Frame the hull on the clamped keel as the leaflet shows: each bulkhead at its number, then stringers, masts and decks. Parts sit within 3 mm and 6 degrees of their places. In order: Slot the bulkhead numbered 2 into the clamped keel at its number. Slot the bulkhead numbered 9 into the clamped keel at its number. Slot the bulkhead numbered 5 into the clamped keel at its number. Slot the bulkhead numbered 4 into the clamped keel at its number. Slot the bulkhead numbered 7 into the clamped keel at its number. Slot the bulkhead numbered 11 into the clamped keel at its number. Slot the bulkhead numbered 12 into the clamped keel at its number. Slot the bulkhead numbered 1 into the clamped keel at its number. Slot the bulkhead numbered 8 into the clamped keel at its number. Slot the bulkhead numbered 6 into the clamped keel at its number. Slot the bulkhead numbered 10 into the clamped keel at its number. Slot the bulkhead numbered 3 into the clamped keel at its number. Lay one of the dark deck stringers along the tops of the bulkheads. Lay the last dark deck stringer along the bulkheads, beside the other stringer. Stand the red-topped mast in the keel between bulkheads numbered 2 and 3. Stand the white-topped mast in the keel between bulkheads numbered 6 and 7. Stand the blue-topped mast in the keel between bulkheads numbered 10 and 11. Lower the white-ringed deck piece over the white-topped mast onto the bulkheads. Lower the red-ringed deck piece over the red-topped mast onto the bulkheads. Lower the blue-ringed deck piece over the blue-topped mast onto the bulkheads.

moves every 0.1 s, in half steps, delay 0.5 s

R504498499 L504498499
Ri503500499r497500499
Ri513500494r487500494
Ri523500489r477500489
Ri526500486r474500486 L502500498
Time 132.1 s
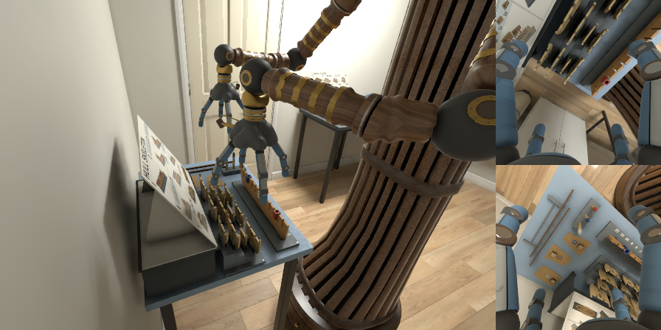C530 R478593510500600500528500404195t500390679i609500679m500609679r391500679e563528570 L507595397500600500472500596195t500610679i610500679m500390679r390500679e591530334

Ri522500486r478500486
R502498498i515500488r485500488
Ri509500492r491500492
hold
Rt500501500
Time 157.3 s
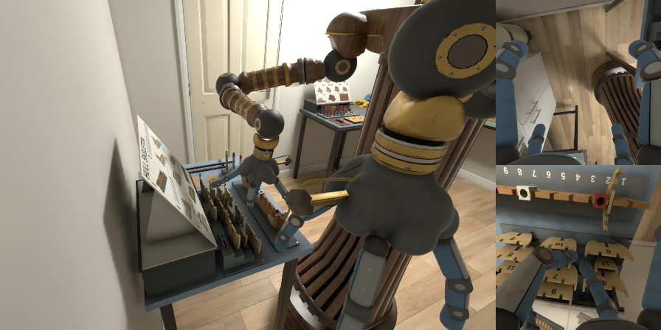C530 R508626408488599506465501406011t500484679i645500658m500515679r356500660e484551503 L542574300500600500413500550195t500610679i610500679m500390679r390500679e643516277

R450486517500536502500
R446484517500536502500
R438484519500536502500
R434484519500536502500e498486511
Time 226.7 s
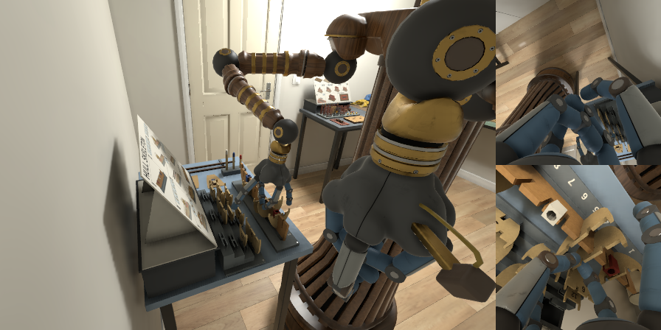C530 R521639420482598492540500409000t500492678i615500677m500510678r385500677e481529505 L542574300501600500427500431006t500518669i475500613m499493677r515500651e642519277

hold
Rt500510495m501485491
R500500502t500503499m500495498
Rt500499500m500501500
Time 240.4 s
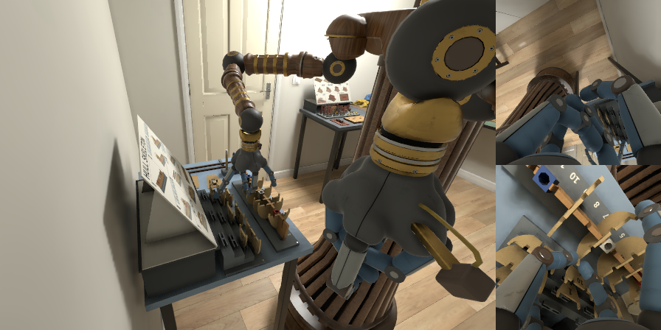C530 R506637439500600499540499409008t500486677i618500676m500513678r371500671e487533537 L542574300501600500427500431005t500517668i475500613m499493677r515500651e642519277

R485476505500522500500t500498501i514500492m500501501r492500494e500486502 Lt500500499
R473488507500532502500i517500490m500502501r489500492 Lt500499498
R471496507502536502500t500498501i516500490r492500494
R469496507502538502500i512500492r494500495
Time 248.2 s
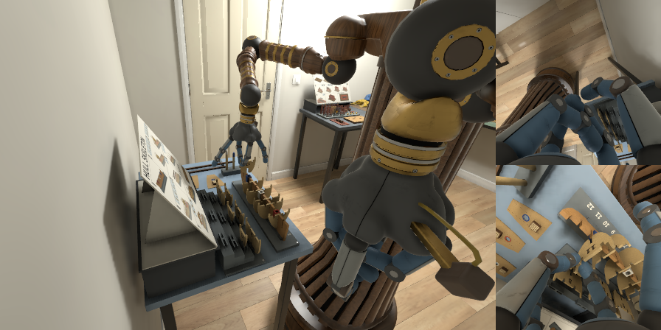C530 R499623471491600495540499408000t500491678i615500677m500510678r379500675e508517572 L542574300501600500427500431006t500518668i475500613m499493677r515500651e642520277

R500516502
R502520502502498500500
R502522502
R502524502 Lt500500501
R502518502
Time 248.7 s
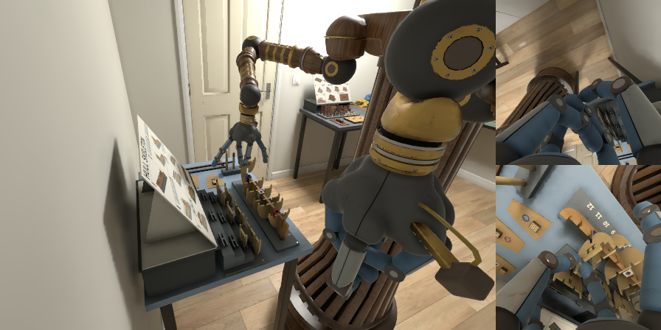C530 R499624471491600497540500408000t500491678i615500677m500510678r379500675e507518571 L542574300501600500427500431004t500516665i475500613m499493677r515500651e642520277

R502508502
Lt500500501
Lt500501501
Lt500501502
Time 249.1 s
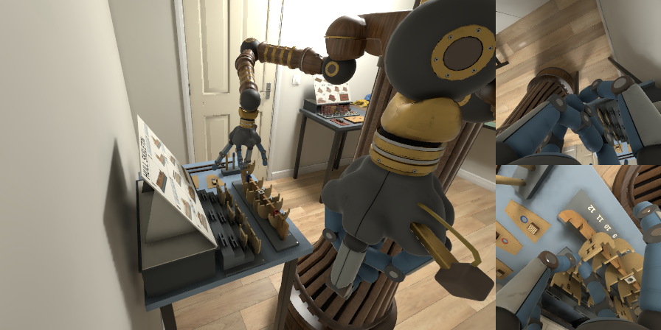C530 R499628471491600498541502409000t500491678i615500677m500510678r379500675e506521570 L542574300501600500427500431004t500516665i475500613m499493677r515500651e642520277

R502502502
R502506502 Lt500501502
R502510502e495502495 Lt500501502
R502510502 Lt500501502
R502510502
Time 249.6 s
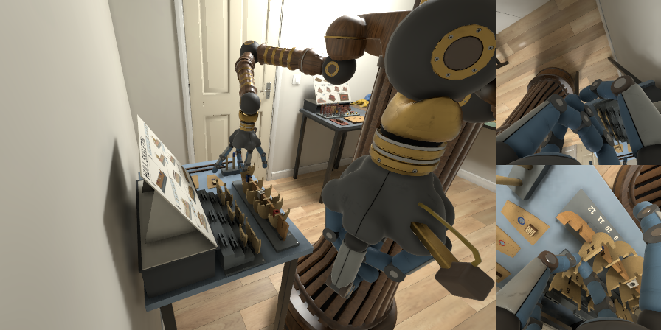C530 R499630471491600498541502409000t500491678i615500677m500510678r379500675e506522570 L542574300501600500427500431005t500517667i475500613m499493677r515500651e642520277

R502510502 Lt500499498
R500510502 Lt500500499
R500510502 Lt500500499
R502510500 Lt500500498
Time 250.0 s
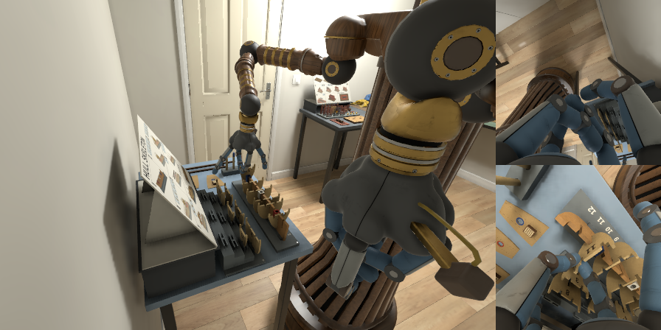C530 R499632471491600498541502409000t500491678i615500677m500510678r379500675e505523569 L542574300501600500427500431006t500518670i475500613m499493677r515500651e642520277

R502510500
R502510502 Lt500499498
R502510502 Lt500498498
R502510502
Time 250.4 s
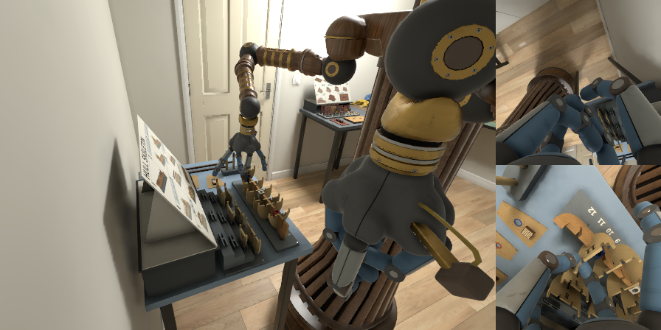C530 R499635471491600498541502409000t500491678i615500677m500510678r379500675e505525569 L542574300501600500427500431006t500518669i475500613m499493677r515500651e642520277

R502510502
R500510502
R500508502
R502504502
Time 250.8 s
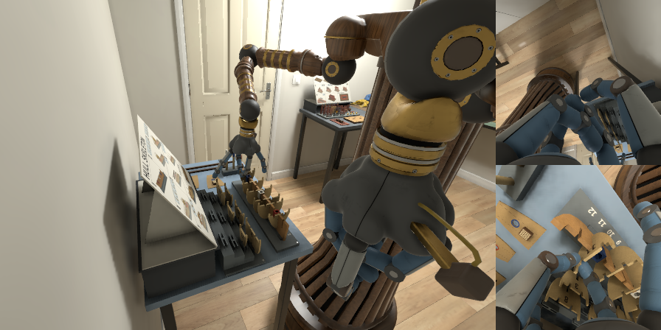C530 R499637471491600498541502409000t500491678i615500677m500510678r379500675e505527569 L542574300501600500427500431005t500517666i475500613m499493677r515500651e642520277

Lt500501501
hold
hold
R500500502t500510494m501485491
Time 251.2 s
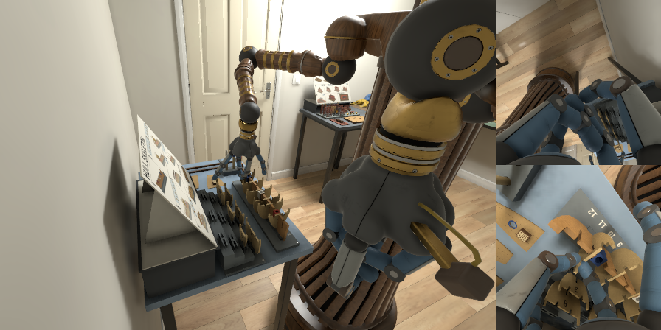C530 R499640471491600498541502409000t500491678i615500677m500510678r379500675e505529569 L542574300501600500427500431003t500515665i475500613m499493677r515500651e642520277

Rt500503499m500495498 Lt500500501
Rt500499500m500501500 Lt500501501
Rt500499500m500501500 Lt500501502
Rt500498499m500502499
Rt500498499m500502499 Lt500501502
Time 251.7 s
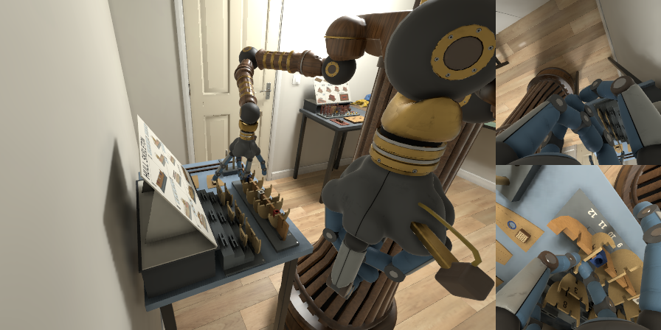C530 R499640471491600498541502409000t500491678i615500677m500510678r379500675e505529569 L542574300501600500427500431004t500516666i475500613m499493677r515500651e642520277

Rt500496499i502500499m500504499r498500499 Lt500501502
Rm500503500 Lt500501502
Rt500497501i514500493r487500492
Ri517500491m500501501r482500488 Lt500499498
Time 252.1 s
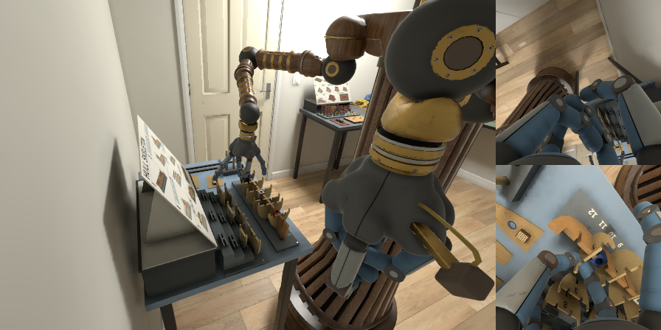C530 R499640471491600498541502409003t500489679i615500677m500512679r379500675e505529569 L542574300501600500427500431005t500517668i475500613m499493677r515500651e642520277

Ri521500488r483500488 Lt500500499
Ri515500490r487500490 Lt500501499
R502494500i512500491 Lt500500498
R502476500500504500500i506500494r495500495
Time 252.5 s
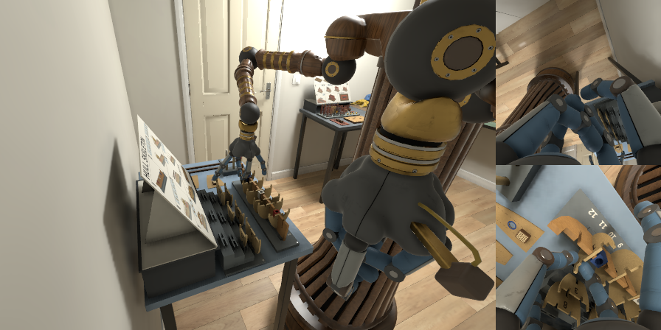C530 R499640471491600498541502409010t500486678i617500676m500515678r377500675e505529569 L542574300501600500427500431006t500518670i475500613m499493677r515500651e642520277

R502462498500508500500i505500496 Lt500498498
R503466491500520500500i505500496r498500498 Lt500498498
R502476487500530502500
R503484483500534502500i503500497e485510482
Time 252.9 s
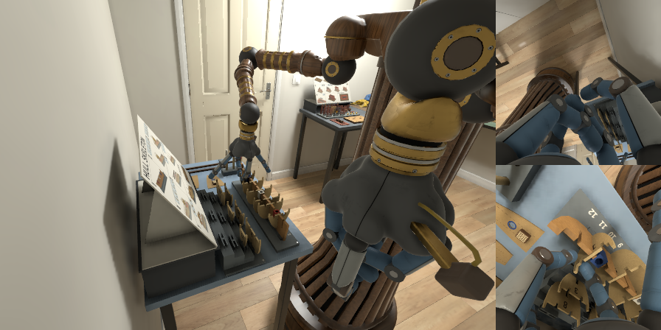C530 R499640471491600498541502409012t500484679i640500663m500516679r358500661e505529569 L542574300501600500427500431006t500519669i475500613m499493677r515500651e642520277

R501488480500536500500e482514477
R502492473500536500500e477516470
R503492467498536500500
R505494457500536500500
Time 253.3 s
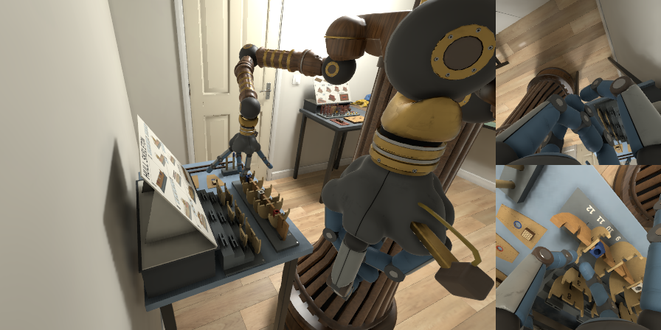C530 R499633470491600499530502405012t500484679i644500659m500516679r354500658e504527568 L542574300501600500427500431004t500516666i475500613m499493677r515500651e642520277

R503494447500536502500
R503496437500536502500 Lt500501501
R504498428500536500500
R503500422500536500500 Lt500501501
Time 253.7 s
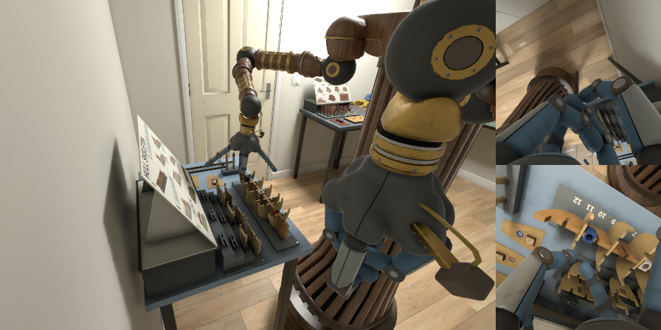C530 R499631465490599501503502400012t500484679i646500658m500516679r354500657e500531562 L542574300501600500427500431004t500516665i475500613m499493677r515500651e642521277

R504500418498536502500e466526410 Lt500500501
R504498418498536502500 Lt500500502
R504498418498536500500 Lt500501502
R505500420498536500500 Lt500501502
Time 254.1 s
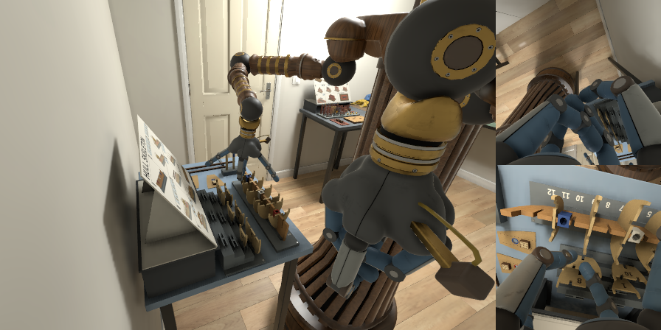C530 R499630452490599504475502403012t500484679i646500658m500516679r354500657e492537547 L542574300501600500427500431004t500516666i475500613m499493677r515500651e642520277

R503500420498536502500e485518411 Lt500501502
R504498418498536502500 Lt500501502
R504498416498536500500
R504498416498534500500 Lt500500498
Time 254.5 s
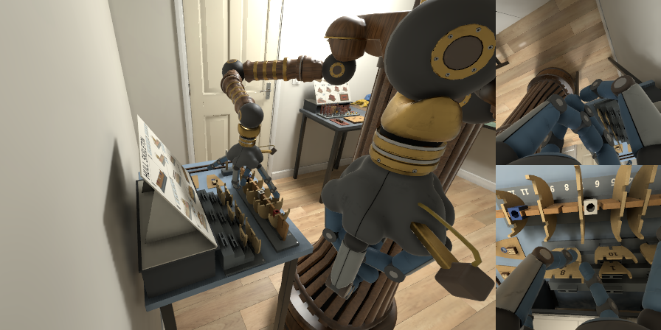C530 R499630434492599507449501414012t500484679i646500658m500516679r354500657e485544528 L542574300501600500427500431005t500517668i475500613m499493677r515500651e642520277

R502500418498534502500e501516413 Lt500501499
R503500422498534502500e504510416 Lt500501499
R504502430498530502500e506512430 Lt500499498
R502514455498520500500e508516452
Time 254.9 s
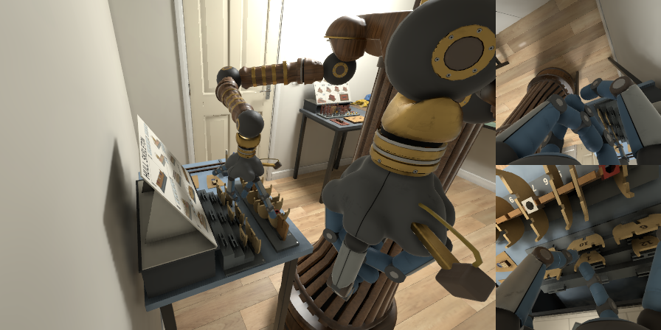C530 R500630415493599509427501432012t500484679i646500658m500516679r354500657e483548508 L542574300501600500427500431006t500518670i475500613m499493677r515500651e642520277

R501524482498510500500 Lt500498498
R500516498 Lt500498498
Lt500499498
hold
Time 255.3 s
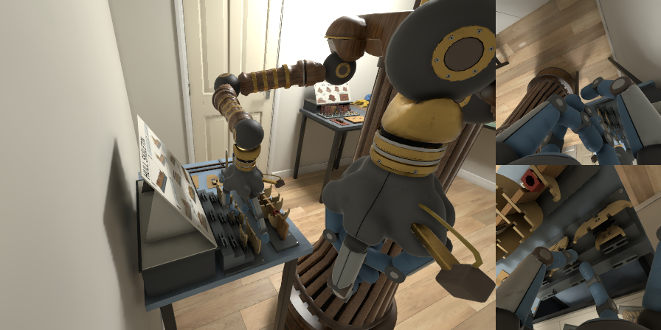C530 R500630397495599510411501454012t500484679i646500658m500516679r354500657e483551490 L542574300501600500427500431007t500519669i475500613m499493677r515500651e642520277

hold
R502508502
R502518502
R502522502498500502500
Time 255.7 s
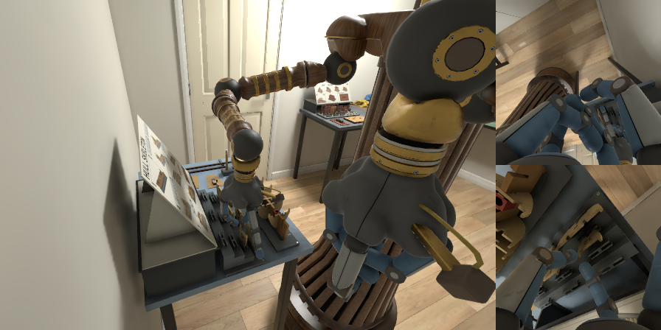C530 R500634392496599511408501461012t500484679i646500658m500516679r354500657e484553487 L542574300501600500427500431004t500516666i475500613m499493677r515500651e642520277

R502518502
R503510504 Lt500500501
hold
Lt500500501
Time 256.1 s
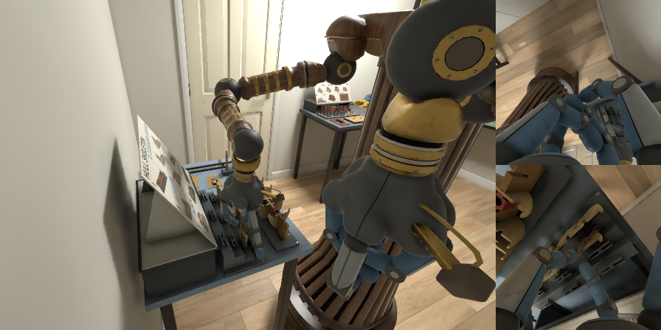C530 R501635392496599510408500460012t500484679i646500658m500516679r354500657e485554487 L542574300501600500427500431004t500516665i475500613m499493677r515500651e642520277

Lt500501501
Rt500503500m500497500 Lt500501502
Rt500505500m500495500
Rt500505500m500495500 Lt500501502
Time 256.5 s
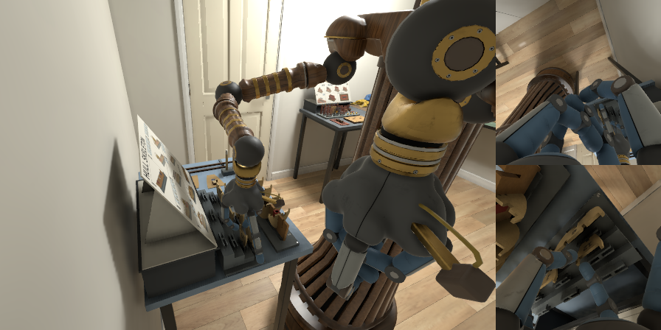C530 R501639392495599510408499460012t500484679i646500658m500516679r354500657e485556487 L542574300501600500427500431004t500516666i475500613m499493677r515500651e642520277

Rt500505500m500494500 Lt500501502
Rt500505500m500494500 Lt500501502
Rt500503498m500495497 Lt500500501
Rt500508494i495500505m500486491r505500505 Lt500499498
Rt500514490i492500506m500479484r507500506 Lt500500499
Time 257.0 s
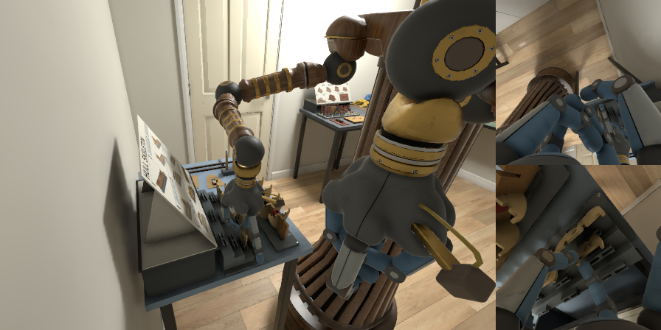C530 R501639392495599510408499460004t500489679i646500658m500512679r354500657e485556487 L542574300501600500427500431005t500517668i475500613m499493677r515500651e642520277

R500496502t500515490i492500506m500478485r508500506 Lt500500499
R501478504t500515491i492500506r508500506 Lt500500498
R501458506500494500500i492500506r508500506e494478501
R502446512500482500500i492500505r508500505e491464506 Lt500499498
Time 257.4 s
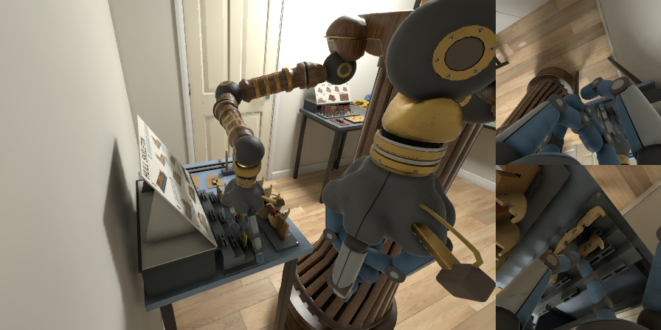C530 R501639392495599510408499460001t500490679i645500658m500510679r355500658e485556487 L542574300501600500427500431006t500518670i475500613m499493677r515500651e642520277

R501442516500472500500i492500505r508500505e490460512 Lt500498498
R499446520500466498500i492500505r508500505e491464520
R500452524502464498500i492500505r508500505e493468519
R499456531502464500500i491500505r509500505e494470523
